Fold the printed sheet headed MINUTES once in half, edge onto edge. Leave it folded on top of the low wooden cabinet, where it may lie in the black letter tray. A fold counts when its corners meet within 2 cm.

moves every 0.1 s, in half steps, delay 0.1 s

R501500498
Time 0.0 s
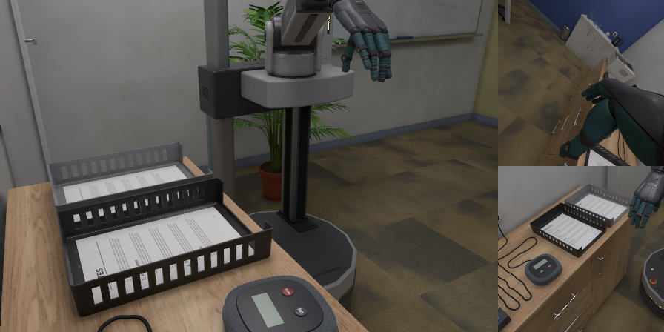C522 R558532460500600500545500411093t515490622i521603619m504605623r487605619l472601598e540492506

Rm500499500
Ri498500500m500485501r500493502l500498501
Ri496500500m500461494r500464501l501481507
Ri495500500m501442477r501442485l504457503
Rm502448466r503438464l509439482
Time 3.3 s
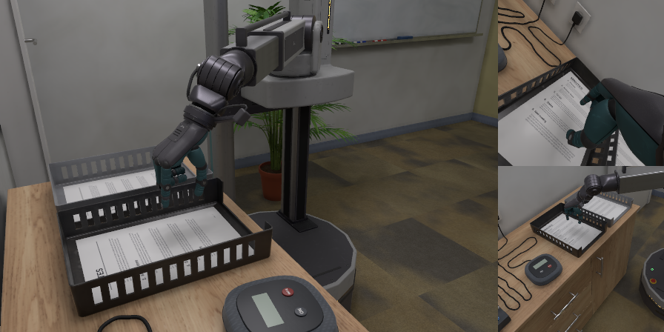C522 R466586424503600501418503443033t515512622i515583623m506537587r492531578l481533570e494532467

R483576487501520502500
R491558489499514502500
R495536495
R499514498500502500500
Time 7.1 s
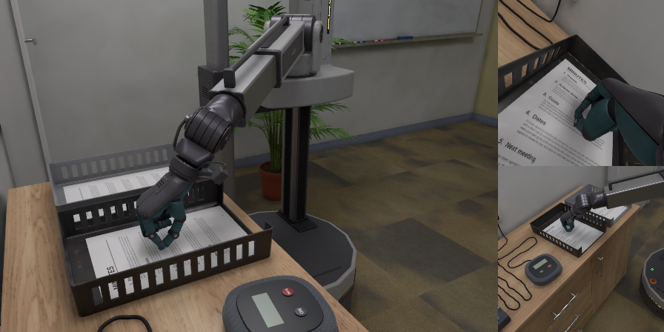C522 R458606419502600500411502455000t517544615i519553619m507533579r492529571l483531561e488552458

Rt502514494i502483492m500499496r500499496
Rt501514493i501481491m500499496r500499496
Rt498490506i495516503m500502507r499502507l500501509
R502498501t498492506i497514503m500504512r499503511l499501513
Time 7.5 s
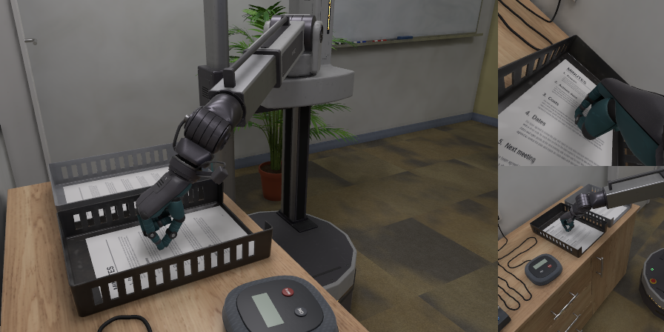C522 R458606419502600501411502455000t516546616i518554620m506532575r492528567l483531558e488552458

R502494501t499494505i498511502
R502492499t499500502i499503501
R501490498t500504500i500499500l500501502
R501488498
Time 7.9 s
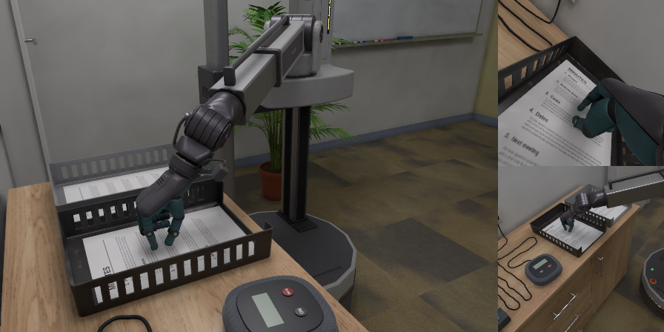C522 R458605419502600501411502455000t515539622i516566623m506536586r491531578l482532570e488551458

R502486501t500504500i500497499
R502484501i500495499
R501480498t500504500i500498500
R501476498498500506500i500502501
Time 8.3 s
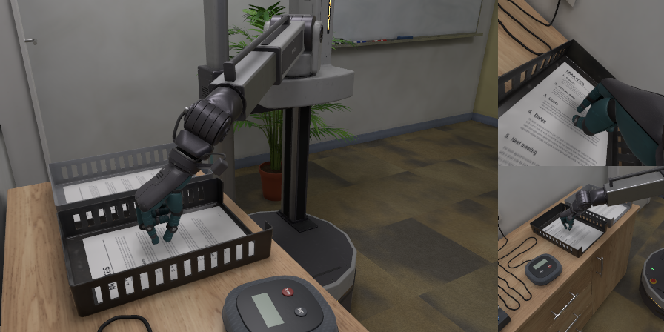C522 R458602419502600500411502455000t516540623i516562622m506537587r491531578l482532570e488548458

R501474498494500513500i500502500
R501466498490500522500i500498500
R501456498486500527500i500498500
R500452500485500531500i500501500
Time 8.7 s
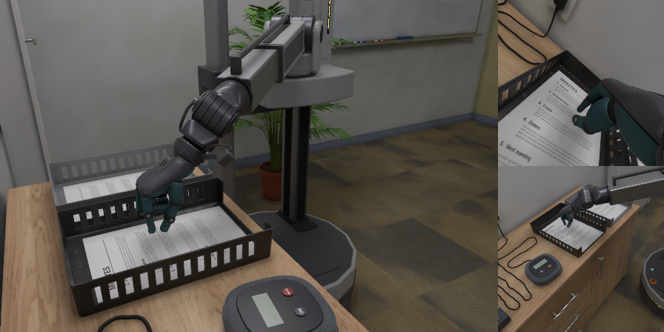C522 R457595418490599495411489455000t516541623i516562622m506537587r491531578l482532570e491546460

R498450499484500533500i500499500
R499452498484498535500i500496499
R499456498484500535500
R497460497482500534500t499502499
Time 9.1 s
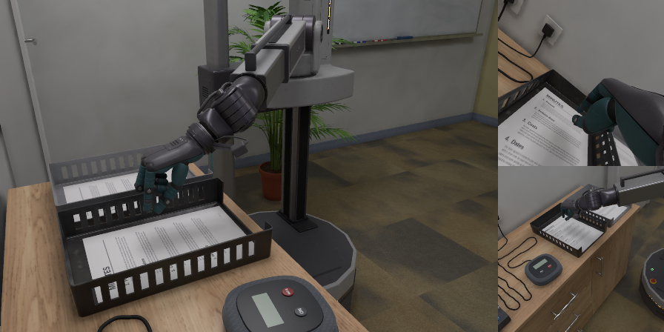C522 R456584418467593484417463458000t516541623i516560622m506537587r491531578l482532570e499544465

R499464496483500532500i499504501
R499470498484500535500
R497474497484500535500t499502499
R499478498485500531500i500498500
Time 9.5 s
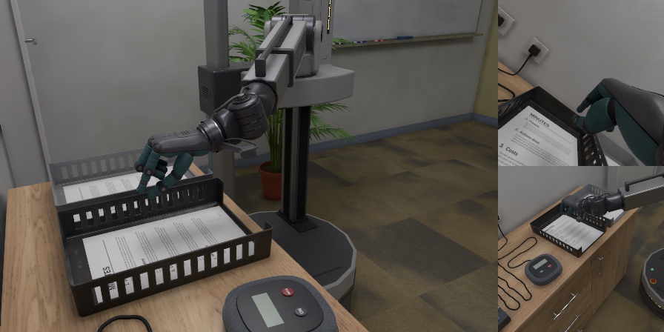C522 R454577417448582474427442463000t516540623i516562622m506537587r491531578l482532570e504548468

R499482498487500525500t499501499i500496499
R499486498488500520500i501495499
R501492498492500514500
R501496498495500509500t499500500i499504501
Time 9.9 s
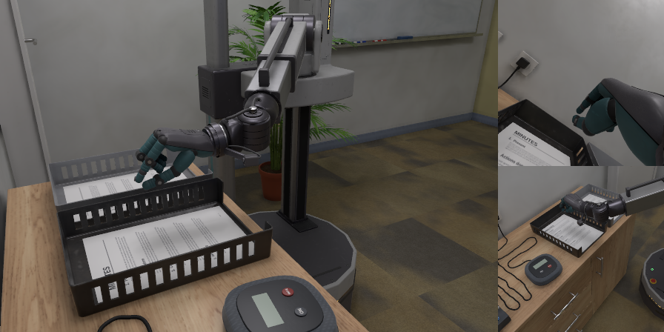C522 R453572417433567466440425470000t516540622i516559621m506537587r491531578l482532570e506554469

Ri499503501
R501500498i500499500
hold
Ri501496499
